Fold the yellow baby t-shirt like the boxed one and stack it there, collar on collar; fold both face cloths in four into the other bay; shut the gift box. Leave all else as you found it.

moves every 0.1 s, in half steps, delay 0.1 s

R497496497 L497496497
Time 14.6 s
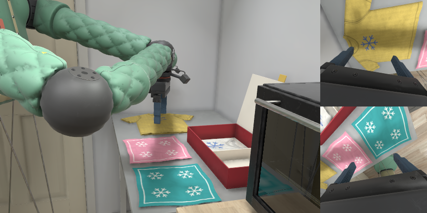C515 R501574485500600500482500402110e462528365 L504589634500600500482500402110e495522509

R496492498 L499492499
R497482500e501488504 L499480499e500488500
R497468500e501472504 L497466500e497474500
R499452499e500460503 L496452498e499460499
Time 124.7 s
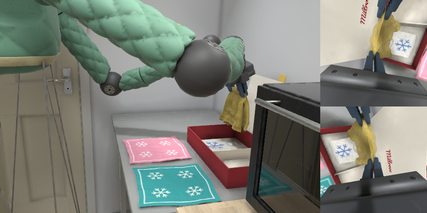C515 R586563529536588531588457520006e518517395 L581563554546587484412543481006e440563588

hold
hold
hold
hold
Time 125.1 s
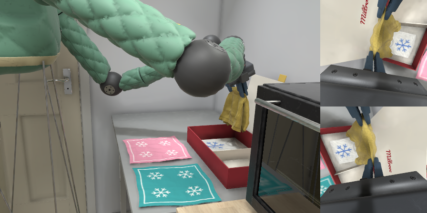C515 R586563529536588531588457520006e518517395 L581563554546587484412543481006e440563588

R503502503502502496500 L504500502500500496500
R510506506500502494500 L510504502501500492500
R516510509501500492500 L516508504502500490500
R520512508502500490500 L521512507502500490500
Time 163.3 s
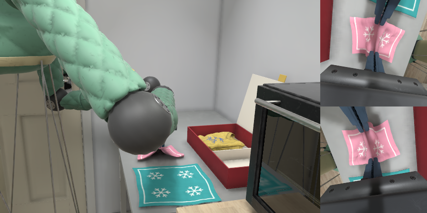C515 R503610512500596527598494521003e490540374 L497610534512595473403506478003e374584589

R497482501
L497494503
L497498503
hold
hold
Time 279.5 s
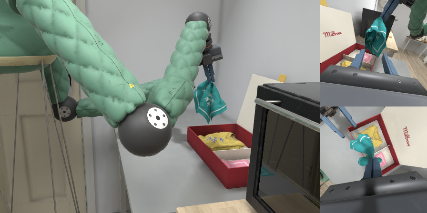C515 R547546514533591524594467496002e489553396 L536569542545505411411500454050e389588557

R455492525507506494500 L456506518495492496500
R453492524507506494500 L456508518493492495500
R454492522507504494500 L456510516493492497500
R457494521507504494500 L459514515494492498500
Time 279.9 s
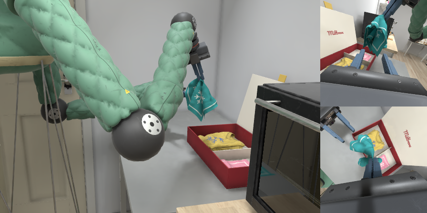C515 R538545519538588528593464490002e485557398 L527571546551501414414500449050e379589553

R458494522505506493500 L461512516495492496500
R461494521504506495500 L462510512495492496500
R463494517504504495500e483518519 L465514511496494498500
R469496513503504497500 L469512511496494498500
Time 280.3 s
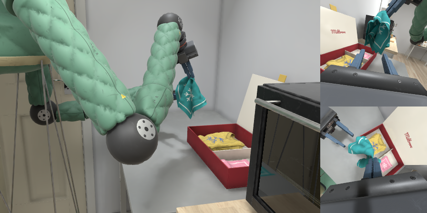C515 R530544523542586530591461485002e482560401 L519574548556497417417500444050e370589549

R471496512503504497500 L475510509
R478496510503502497500 L481506505499496497500e491500485
R484496506 L485504505
L491502501498498499500
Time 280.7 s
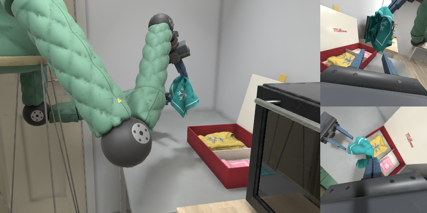C515 R524544525544584531590459482002e480563403 L514576550559495419419501441050e365589546

hold
R497498501
R497498501501502498500
hold
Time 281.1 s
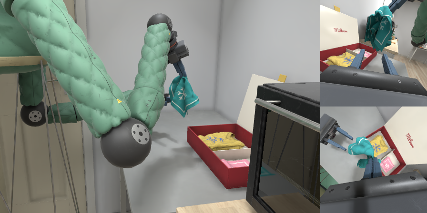C515 R524544525545584531589459482002e479563403 L514577550559494420419500441050e365589545

hold
hold
hold
hold
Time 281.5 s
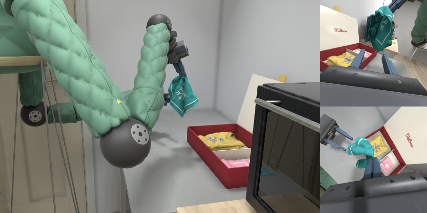C515 R524544525545584531589459482002e479563403 L514577550559494420419500441050e365589545

hold
hold
hold
hold
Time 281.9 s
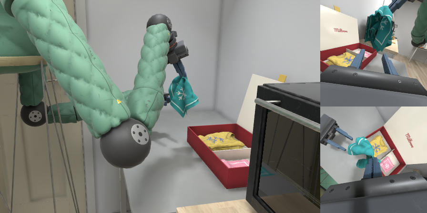C515 R524544525545584531589459482002e479563403 L514577550559494420419500441050e365589545

hold
hold
Le502502520
Le496502540
Le493500549
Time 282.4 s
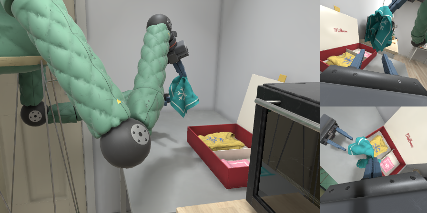C515 R524544525545584531589459482002e479563403 L514577550559495419419500441050e364590549

R497496503 Le492498551
L496498500500498500494e492498540
L494494498500494500500e491500511
L492492492498490499495
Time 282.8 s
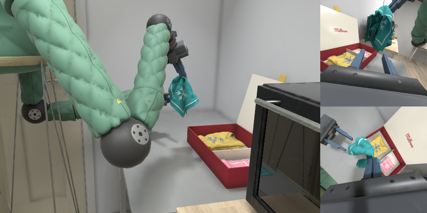C515 R524544525545584531589459482002e479563403 L514577550560495420420500440044e360589556

L489490485499486497500
L488488482499484497500
L489488480496482498500
L491488481496480498500
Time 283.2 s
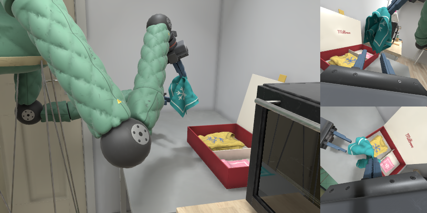C515 R524544525545584531589459482002e479563403 L512575546569493428428500431040e354589546

L491488481499480497500
L492488482499482497500
L496492483498486499500e487494473
L499494487498490499500e490498498
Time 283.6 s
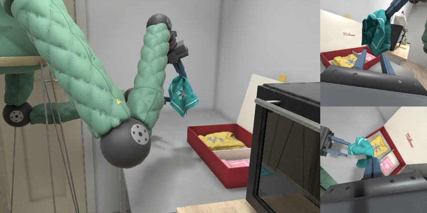C515 R524544525545584531589459481002e479563403 L511573543577491437437500423040e349587536

L501496487e494500515
L504496486500496500500e500502515
L509496489
L512498488500498500500
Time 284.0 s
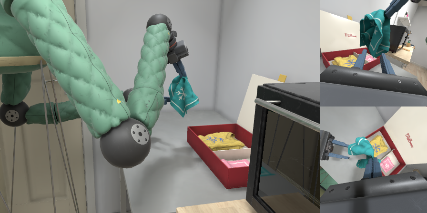C515 R524544525545584531589459482002e479563403 L512573539580491440440500420040e347587538

L514496488
L513496490500498500500
L514498493
L512498492500498500500
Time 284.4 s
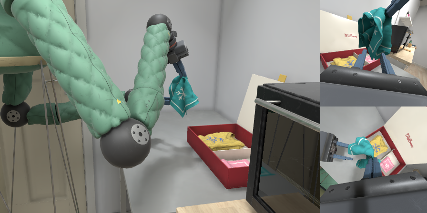C515 R524544525545584531589459481002e479563403 L515572537580491441441500419040e350587536

L509496495
L505496498
hold
hold
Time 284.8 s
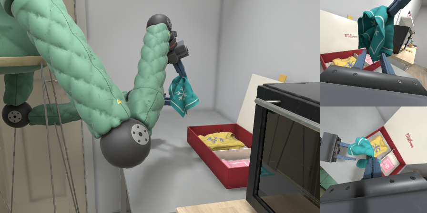C515 R524544525545584531589459482002e479563403 L518572536581491442441500419040e352587535

L497496501501500498493
hold
L497498501500500500493
L497498501500500500493
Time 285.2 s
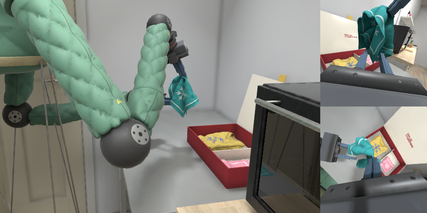C515 R524544525545584531589459481002e479563403 L518572536581491441441501419029e352587535

L497498501500500500493
L497498501498500499493
L497498501498500499493
L497496501500500500493
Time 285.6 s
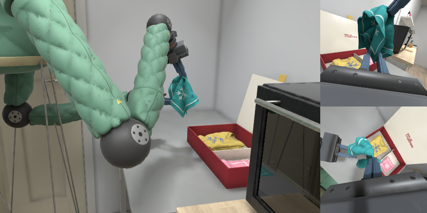C515 R524544525545584531589459481002e479563403 L518572536581491442441500419015e352587535

L497496501500500500494
L497498501500500500496
L497498501500500500497
hold
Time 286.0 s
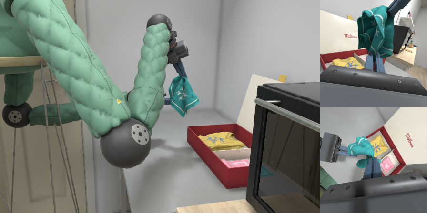C515 R524544525545584531589459481002e479563403 L518572536581491442441500419002e352587535

L497496503500500500497
hold
L497498501
L497498501500500500504
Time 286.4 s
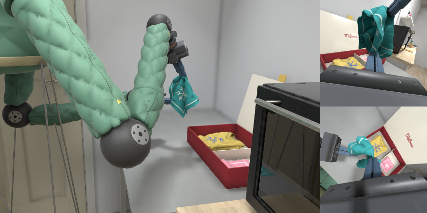C515 R524544525545584531589459482002e479563403 L518572536581491441441500419002e351587536

hold
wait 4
R496498500 L494494504504500502500
R496498500502498501500 L489490511507502505500
R494500500 L485486515510504508500
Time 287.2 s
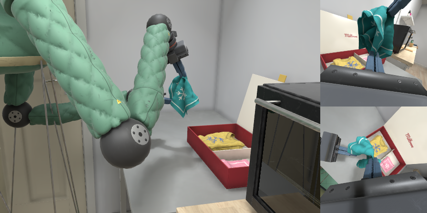C515 R524544525545584532589459482002e479563403 L517572537580494441441501419002e351588538

R492500499501496503500 L484482517512504512500
R492502499501496503500 L482480518516504513500e504502543
R492502499503496503500 L481478520517506516500
R490502498506496502500 L479476519517506516500
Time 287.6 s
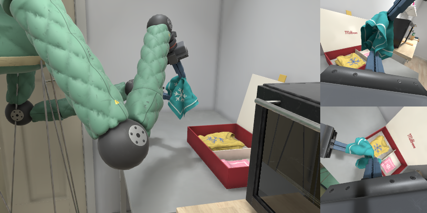C515 R523545524542584534591461484002e478563401 L513568540578509438438504422002e350588547

R490502498506494502500 L479476519520506515500
R488504497503494503500 L480476518522506516500
R489506495503494503500 L481474514522508516500
R491506496506494502500 L484474508521508513500e528502547
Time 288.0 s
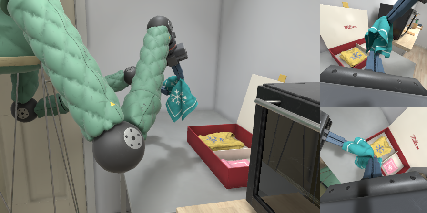C515 R521546523539584538592464486002e476563397 L510563544573527438434508425002e351588559

R491506496506494502500 L485476505521506513500e531502541
R489508495505494504500 L488476502521506511500e533500540
R487512495505494504500 L489476500521506511500
R487516495505494504500 L490476498522506509500
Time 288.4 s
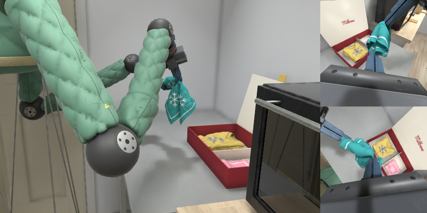C515 R519548522534583543594467489002e472564393 L507559544568543440430513430002e356588567

R486518492507492505500 L491474496525508508500
R486520492508490508500 L491474496525508508500
R484524491508490508500 L491472496525506508500e551496539
R483526493507490505500 L492474494526506506500e551496534
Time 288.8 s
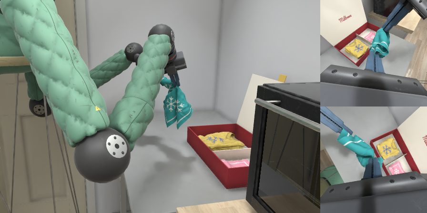C515 R517553521527583549596472494002e468564386 L506553544562557446425521437002e364587576

R484526491507490505500 L492476494526506506500e550494536
R484524491508490508500 L492474494526506505500e552492537
R486522492508490508500 L491476496526506505500e551490534
R488520493507490505500 L492478494524506504500
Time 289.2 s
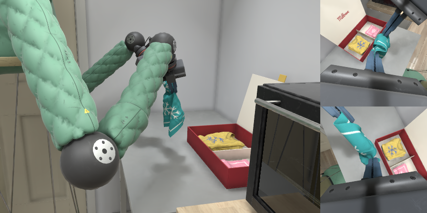C515 R514559519520581555597477500002e463563380 L505549542557569456422529445002e373586583

R490516494505492504500 L493480495523506503500
R489514495505494504500 L493484497521506502500
R493510497504494502500 L494486498518504503500
R494504498
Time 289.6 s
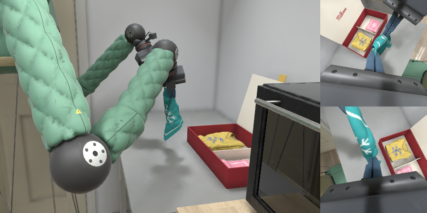C515 R512563517515579559598479504002e460563376 L504546541554577465420535452002e381584589

L496496500
L495498502501500498500
hold
hold
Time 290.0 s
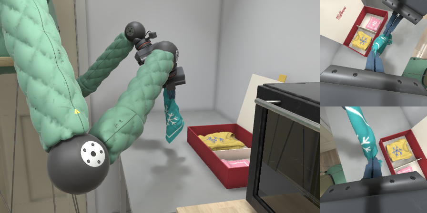C515 R512563517515579559598479504002e460562375 L504545541554577467420536453002e382583589

hold
hold
R498498499502500501538 L496494498506502500500
R498500499502498501500 L495492496514504502500
